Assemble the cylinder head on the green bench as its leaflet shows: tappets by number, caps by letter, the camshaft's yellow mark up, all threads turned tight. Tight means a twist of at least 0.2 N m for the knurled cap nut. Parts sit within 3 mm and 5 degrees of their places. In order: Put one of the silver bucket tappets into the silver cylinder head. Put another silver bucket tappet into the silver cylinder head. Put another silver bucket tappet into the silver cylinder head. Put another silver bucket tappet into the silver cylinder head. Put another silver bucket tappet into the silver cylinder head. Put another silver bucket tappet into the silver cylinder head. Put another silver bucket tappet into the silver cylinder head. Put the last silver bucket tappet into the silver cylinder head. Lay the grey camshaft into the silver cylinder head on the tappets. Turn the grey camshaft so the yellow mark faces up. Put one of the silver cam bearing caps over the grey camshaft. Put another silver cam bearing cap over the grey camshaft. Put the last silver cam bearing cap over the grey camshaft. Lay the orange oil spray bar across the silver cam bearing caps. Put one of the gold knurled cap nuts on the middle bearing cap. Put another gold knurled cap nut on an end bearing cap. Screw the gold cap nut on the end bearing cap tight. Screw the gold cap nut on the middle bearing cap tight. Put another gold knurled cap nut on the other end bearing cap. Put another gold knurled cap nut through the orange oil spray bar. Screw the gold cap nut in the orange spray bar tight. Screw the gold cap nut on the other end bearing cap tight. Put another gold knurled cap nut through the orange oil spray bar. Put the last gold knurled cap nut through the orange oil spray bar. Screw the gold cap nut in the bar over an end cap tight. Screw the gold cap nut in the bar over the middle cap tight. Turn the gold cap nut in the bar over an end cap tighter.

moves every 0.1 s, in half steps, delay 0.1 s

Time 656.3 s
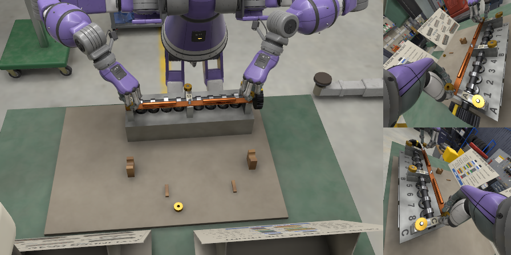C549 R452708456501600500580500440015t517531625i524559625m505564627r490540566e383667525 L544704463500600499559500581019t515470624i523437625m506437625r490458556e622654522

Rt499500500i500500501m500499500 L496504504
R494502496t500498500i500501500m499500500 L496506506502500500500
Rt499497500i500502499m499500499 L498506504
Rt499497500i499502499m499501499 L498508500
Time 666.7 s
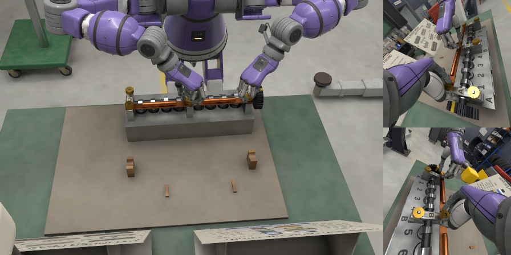C549 R497707459500600499597500475021t516528625i524564626m506563624r490543556e405656492 L543707465500600500573500568021t515471624i524437626m507432626r490460566e623653523

R500500498502404500500t500497500i500503500m500503501 L504502498500584500500t500496499i499503499m500506499r500500499e499560468
R500498498500396500500i500503500m500503500 L502502498500604500500t500492498i499506498m500507498r500500497
R500498498500386500500m500501500 L500502498500616500500t500491497i499507498
R502500498500382500500i500502500m500501500r500498504 L500500498500618500500t500490497i499508498m500507498r500500497
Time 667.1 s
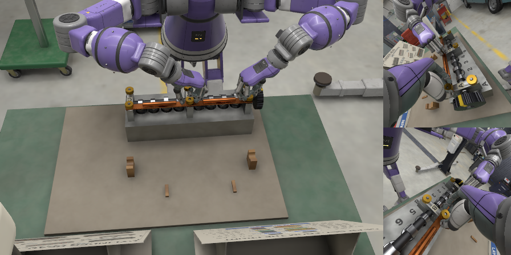C549 R497707459500600499590500544027t515525624i524568626m506567625r490543556e412665484 L544707465500600500599500515018t516469624i524438625m507435625r490459564e622663517

R504502498500382500500t500505500i499493500m500497501r500497510e598508447 L500500498500618500500i499506498r500500497
R502502500500384502500t500506500i499493500 L498500498500616500500
R500500500500418502500i500496499m500496500 L496500498500618500500r500500497e422498420
R500500498500504502500t500501500i500496499m500499500 L496500498500616498500
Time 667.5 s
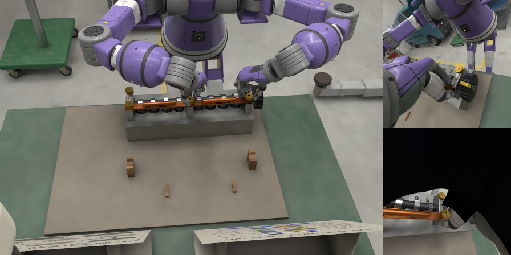C549 R498707459501600500529500596021t515529625i524565627m506565625r490540565e431668473 L544707464499600500578500437017t516470624i524440625m507436625r490459561e611666501

R496500498500578502500t500504499i499494498m500499499e437492526 L494500500500618498500t499494498i500503499m500503499e418490436
R494502500500612502500t500508498i498491498m500497499r500500497 L492500500500616498500t500499500i500501500m500501500r500500501e423468452
R496500500498618500500t501510497i498491498m500496498 L494500500500582498500t499500500i500499500m500499500r500500502e445464472
R498498500498620500500 L496500500500500496500t498500500i499498500m500497500
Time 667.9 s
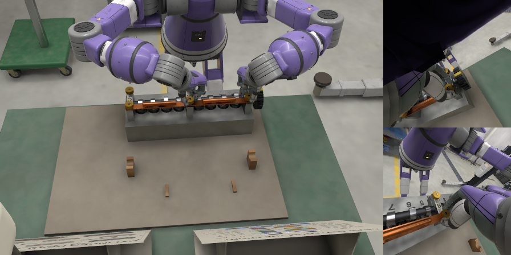C549 R498707459499600500572500570018t515530624i524564626m506563625r490540564e424667476 L544707464499600501507501400019t519473624i524439625m507437625r490459560e596663489

R498500500500618500500r500500497 L500502500500424496500t498500500i499498500m500496500e543500527
R500498500500612498500e436468556 L504500500498396498500t499501499i500498499m500496500
R500498500498606498500t502506498i499494498m500497499 L504500502498396500500t500502499i500497500m500496500
R500498500498600498500t501503499i500498499m500499500r500500501e473448539 L502496500500400500500
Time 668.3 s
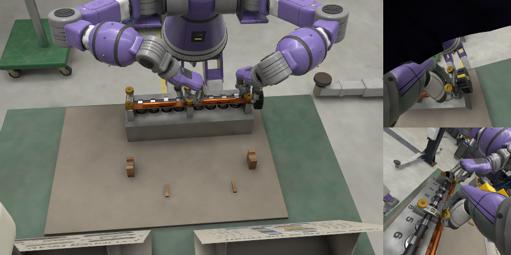C549 R497707459499600500600501496018t515530624i524564626m506563624r490540561e408663487 L543707464500600500552500414025t516475624i524436625m507433625r490459561e600661492

R500500502500594498500t500501500i500501500m500501500r500500502 L502502500502406500500
R502498500500558498500t499500500i500502500m500502500 L502500500500408500500t499499500i500497500r500500502e558496562
R502498500500490498500t500499500i500503500m500503500 L502500500498410500500r500500503
R500500500500436500500t501498500i500503500m500503500e502538486 L500500500498410500500r500500504e548486569
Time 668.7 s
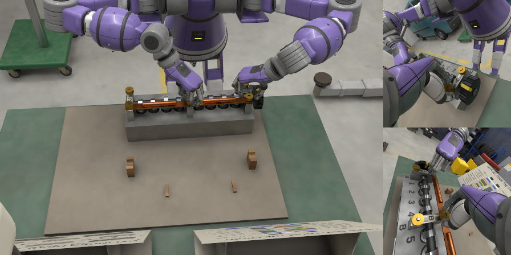C549 R497707459500600500586500449022t514528624i524565626m506564624r490540562e405655493 L544707464501600501594500465029t516476624i524433625m507431625r490460562e613661504

R500502498500408500500t501498499i500504500m500503500e513572470 L500502500500402500500
R500500498500396500500 L500500502498396500500t499500500m500501500r500500502
R500500498502394500500t500499500i499502500r500500501 L500498502498396502500t499497500i500504500m500505500e528474561
R502498500502402500500t500499501m500501501r500500502 L500498502498404502500
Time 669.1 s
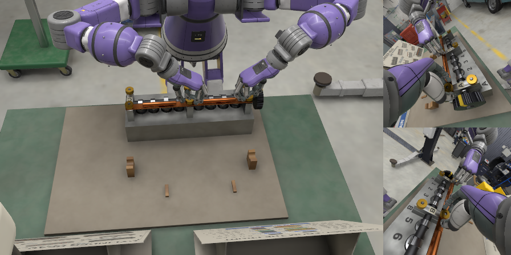C549 R497707459500600499599500512027t515526623i524569626m506568624r490540563e407665488 L544708465501600501594499534028t515475624i524432625m507431625r490460566e621659517

R502500500502406500500i499500500r500500503 L498498502498424502500t500497501i500504500m500505500
R502502500500412500500i500499500 L500500500498490502500t500497500i500504500m499500499e504518502
R502500500500410500500e573504460 L502500500500552500500t500496500e502544484
R502500498500404502500t500505500i500494500m500495500 L504502498500588498500t500499500i499500500m500503499e495562460
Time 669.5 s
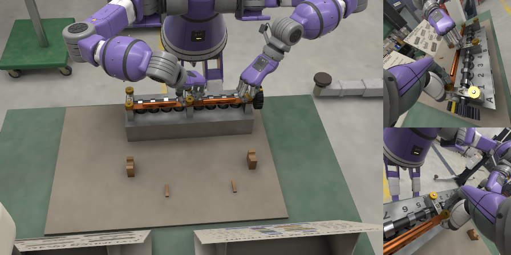C549 R497707459501600500571500570028t515525624i523569626m506569625r490540566e420669478 L543707465500600500580500560021t515471624i524437625m506433626r490460566e623656523

R502500498500396502500i500494500 L502502498500604500500t500495499i499502499m500506499r500500499
R502500500500438502500t500505500i500493500m500495500 L500502498502614500500t501492497i499505498m500508498r500500497
R500500500500520502500t500501499i500497499m500499499 L498500498500620500500t501490497i500506498
R496500500500588502500t501505498i499496498m500499499r500500499e427496528 L498500498500618500500r500500497e438506418
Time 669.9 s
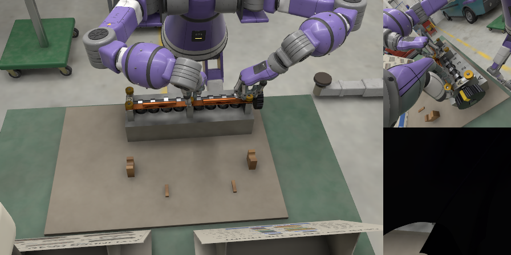C549 R498707459501600500527500596020t515530625i524566627m506564626r490540566e435670472 L544707464500600501600500490018t516469624i523437625m506435625r490459564e620665513

R494502500500616502500t501510497i499494497m500497498r500500497 L496500500500618500500t499491498r500500497
R498500500500620500500m500496498 L496500500500618500500e424490426
R500498500500618500500t502509498i499494499r500500497 L496500500500618500500t498490497i499502500r500500497
R498498502500616498500m500496499r500500497e420476560 L496500500498614498500t499494499i500501500m500502500r500500499e422488442
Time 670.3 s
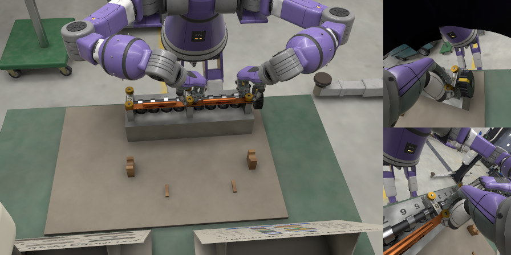C549 R497707459499600500587501549018t514531624i524565625m506563624r490540563e418669479 L544707464499600501560501420018t517471624i524439624m506437625r490459561e607666496

R498498502498614498500 L494500500498612498500t500499500i500499500m500499500r500500501e425466454
R500498502498604498500t501506499i499496499m500498500r500500499 L494500500498578498500t499500500m500498500r500500502e447442478
R502498502500600498500t500501500i500499500m500500499r500500501 L496500500500506498500t498500500i500498500m500497500e488446502
R502498502500590498500t500499500i500501500m500501500r500500502 L500502500500440496500t497501499i500498500m500497500e529474525
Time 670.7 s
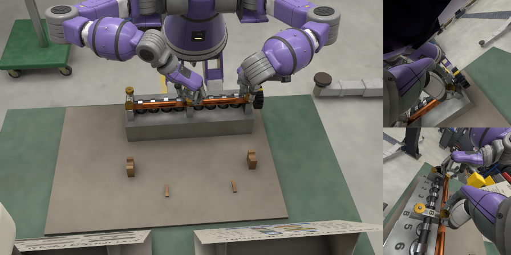C549 R497707459499600500596501473019t515530624i524564626m506563625r490540561e405662490 L543707464499600501500501400022t519474625i524437625m506436625r490459561e593660488

R502498500500534498500t500498500i500502500m500502500 L506500500498410498500t498500499i500497500m500497500
R502502500500462500500t501498500i500503500m500502500 L506502500498408498500t499500499
R500500498500418500500m500502500e507548482 L502498500498402500500
R500502498502398500500e525568465 L500500500500396500500m500499500e570500566
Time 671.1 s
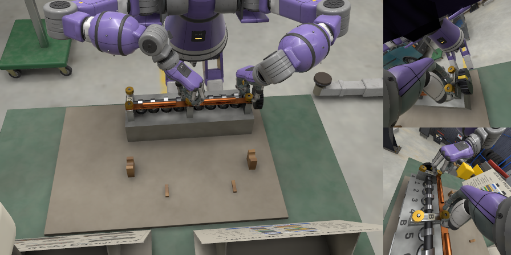C549 R497707459499600499594500467024t515527624i524567626m506565624r490540562e404660492 L543707464501600500558500418026t517475624i524435625m506433625r490459561e601658494

R500502498502392500500 L502500500500392500500
R502500498502384500500t500499500m500501500r500500501 L504500500500384500500e569488584
R502500500502386500500t500498500m500502501r500500502 L504502502498386502500i500499500r500500501
R502498500502386500500r500500503 L502498502498388502500t499500500i500498500m500499500r500500503
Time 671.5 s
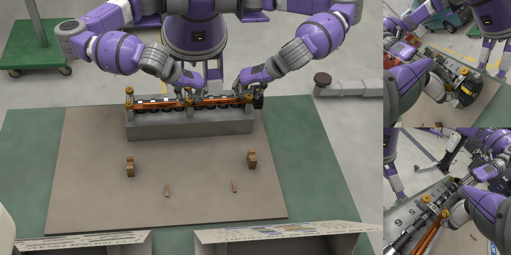C549 R497707459500600500591500541025t515527624i524568626m506567624r490540563e412670483 L544708464501600501598499482027t516475624i524434625m506432625r490459561e615657508

R500500500500390500500t500503500i499495500m500499501r500500503e589494453 L500498502498392502500t499498501i500501501m500502501r500500504e534478569
R500502500500402502500t500505500i499493499m500495500 L498500502498404502500t499496501i500503501m500504501
R500500500500410502500 L498498502498412500500t499496500i500504500m500505500r500500502e513482536
R500502500500438502500t501500500i500497499m500499500e553480482 L498500502498438500500t499494500i500504500m500501500e508506516
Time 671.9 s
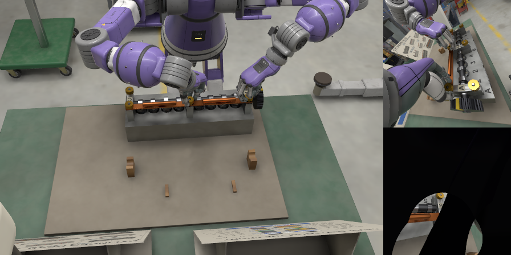C549 R498707459501600500539500592021t515529624i524566626m506565625r490540566e429671474 L544707465500600501585500553023t515473625i524435626m506433626r490460565e622653521

R500500498500498502500t500503499i499496499m500499499r500500499e500472502 L500500500498498500500t500496499i500502499m500504498e508536496
R498498498498558502500t500508497i499494498m500497498r500500497 L502500498498556500500t501493498i499503499m500506498r500500497e505558480
R498500498500590502500t501510497i499492498m500495498 L502502498500588500500t501491497i499504498m500508497e495556464
R498500500500604500500r500500497 L500502498500602500500r500500497
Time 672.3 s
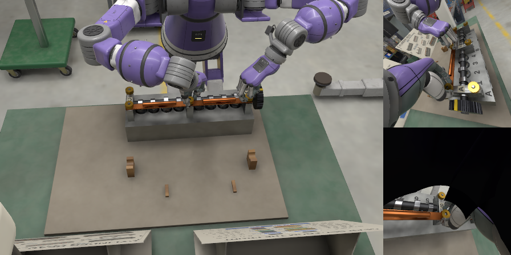C549 R497707459500600499546500589018t514531623i524565626m506564625r490540564e431668473 L544707465500600500589500546018t516469624i524437625m506434626r490460564e623659521

R500500500500590500500r500500497 L500500498500588500500t499491498i499505499r500500497
R500498500500550498500 L498498498500548500500t498491497
Rr500500497 L498500500500514500500t498490497r500500497
Rt502505499i499495499m500498499r500501497 L500500500t498489497i500503499r500499497
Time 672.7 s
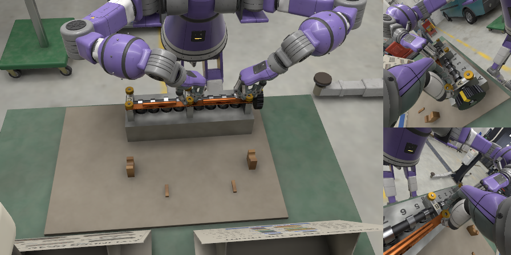C549 R497707459500600500582500557018t515531624i524564626m506563625r490540561e418668480 L544707465500600501600500500017t517470624i523439625m506436625r490459561e620664513

hold
Rr500501498 Lt498491498i500502500m500504499r500499497
R500500500500526500500r500501498 L500500498500524500500t497493498i500501500m500503499r500499498
R498500500500570500500 L500500498500568498500t497492498m500504499
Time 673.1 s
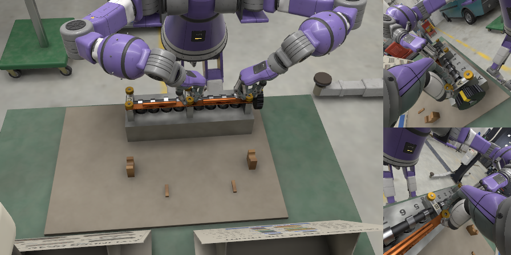C549 R498707459500600500583500556019t515530624i525564626m506563625r490541558e418668480 L544707465500600500600500499017t516469624i524439625m506435626r490458557e620664513

R498500498500602500500 L498500498500602498500t498491497i499503499m500505498r500499499e444506426
R498500500500606500500e443470550 L496500498500608500500t498490497m500506498
R498500500500606500500t501505499i499497499m500499500 L496500498500606500500t498489497
R500500500500598498500t500501500i500499500m500500501 L496500498500600500500
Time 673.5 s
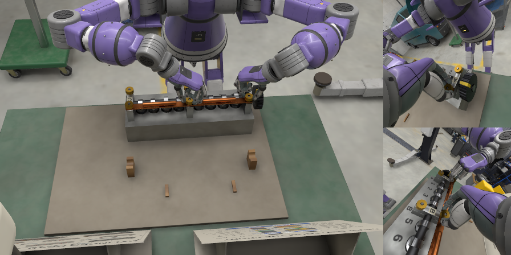C549 R497707459499600500600501491019t515530624i525564626m506563624r490542557e407665488 L544707464500600500577500436018t516470624i523439625m507436625r490457556e611665501

R500500502500590498500t500499500i500501500m500501500 L494502498500596500500t498490497m500504498e432498446
R500498500500534498500t500499500i500502500m500502500 L494500500500596500500t499496499i500501500m500501500
R500500500500464498500t501498500i500503500m500503500 L494500500500594498500t499500500i500499500m500499500e437480462
R498502498500418500500t501498500i500503500m500503500e506546484 L494500500500562498500t499501500m500498500
